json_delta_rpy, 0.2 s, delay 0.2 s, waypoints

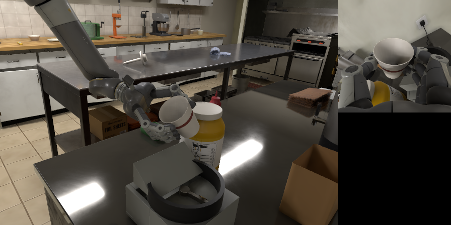R 469 518 288, 99 1 -15, -9 -76 -64, 67, tips 0 -49 176, 30 41 178, 0 41 178, -30 39 178. Camera 765 5 557, -49 78 -39, 83 55 5

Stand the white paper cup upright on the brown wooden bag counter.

{"arm": {"position": {"x": -47.8, "y": 1.0, "z": -16.5}, "rotation": {"roll": -5.4, "pitch": 1.2, "yaw": 2.2}, "grip": 0.34, "thumb": {"thumb_x": 0.0, "thumb_y": 5.8, "thumb_z": -0.4}, "index": {"index_x": 0.0, "index_y": -3.8, "index_z": -0.3}, "middle": {"middle_x": 0.0, "middle_y": -3.2, "middle_z": -0.3}, "ring": {"ring_x": 0.0, "ring_y": -1.9, "ring_z": -0.2}}}
